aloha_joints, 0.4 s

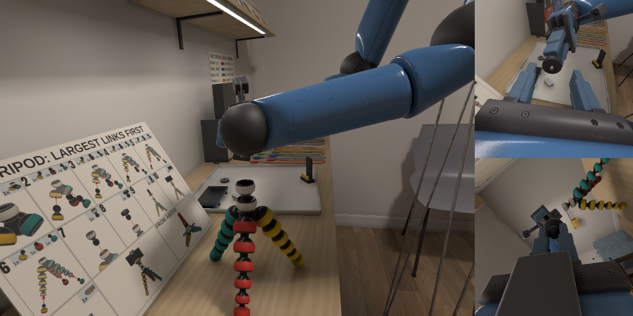R joints 14 14 58 88 -86 3, 550 -101 1026, 29 96 -5, -34 5 -94, 19. L joints -4 23 57 75 -86 70, 554 -30 1039, -3 -96 -26, -98 8 -18, 53. Torso joints 845. Base. Camera 589 592 1167, -3 -96 -26, -100 5 -8
[-0.063, 0.405, 0.988, 1.315, -1.499, 1.217, 0.57, 0.237, 0.252, 1.018, 1.538, -1.506, 0.044, 0.20, 0.845, 0.000, 0.000, 0.000]

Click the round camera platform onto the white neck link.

[-0.119, 0.428, 0.924, 1.328, -1.436, 1.192, 0.57, 0.237, 0.251, 1.018, 1.539, -1.506, 0.044, 0.00, 0.845, 0.000, 0.000, 0.000]
